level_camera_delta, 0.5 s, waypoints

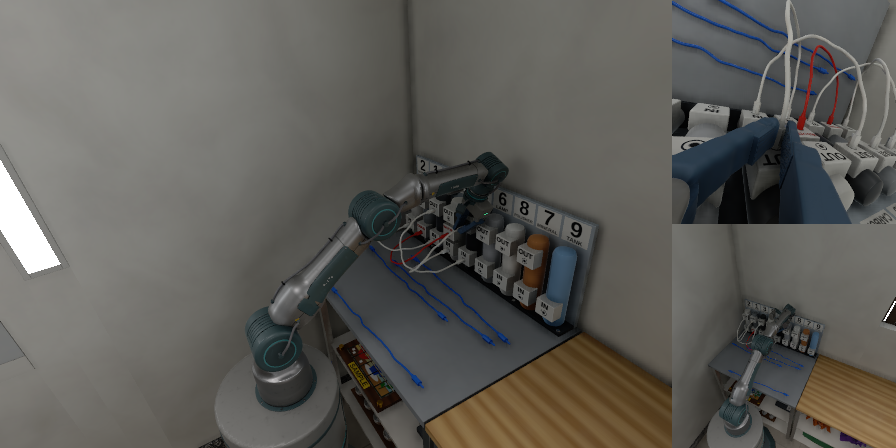R 320 665 1105, -23 91 34, -38 -40 83, 8. Base. Camera 867, -6 48 88, 99 13 0

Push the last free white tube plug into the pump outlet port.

R498502500501500498498 B500500500
